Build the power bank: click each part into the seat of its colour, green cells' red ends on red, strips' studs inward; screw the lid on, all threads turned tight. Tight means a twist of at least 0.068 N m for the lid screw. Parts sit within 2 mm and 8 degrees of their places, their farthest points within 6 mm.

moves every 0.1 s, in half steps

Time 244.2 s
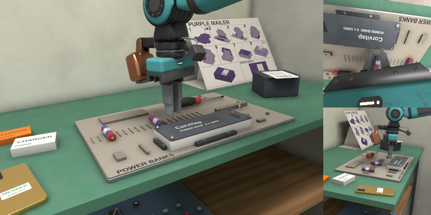C519 R507550387500600500432500427017

R602498571500518500500
R603498573500518498500
R603498575502520498500
R603498575502520498500
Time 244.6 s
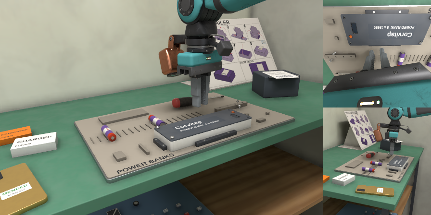C519 R523550398500600499425499434017

R605498574502520500500
R605498574502520500500
R605500574502520498500
R600500571502518498500
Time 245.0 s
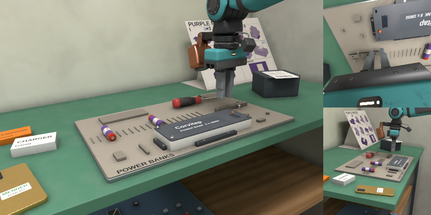C519 R543550413499600500416499445017

R593504567502516498500
R574516550502514498500
R552528534
R526532519
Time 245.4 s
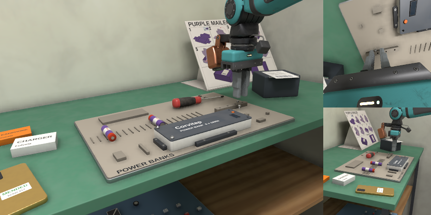C519 R555554422500600500413500452017

R512528508500502500500
R502516502
hold
hold
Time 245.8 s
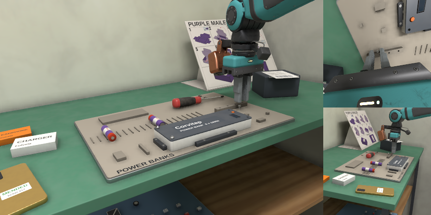C519 R556557423500600500412500452017

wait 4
R499498496
hold
hold
hold
R502506500
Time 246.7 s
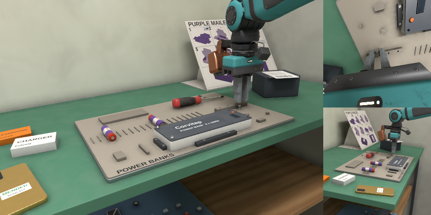C519 R555557422500600500412500452017

R502514500
R502518498
R502516498
R502512498
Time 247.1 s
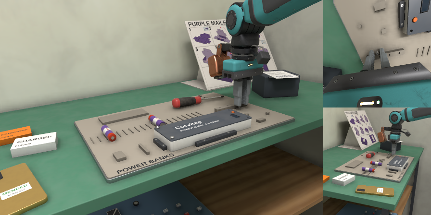C519 R556560422500600500412500452017

hold
hold
R500500498
R500500498500500498483
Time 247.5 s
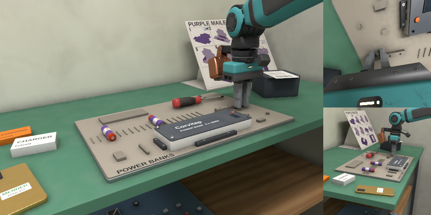C519 R556561422500600500412500452017

hold
hold
hold
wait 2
R502484500
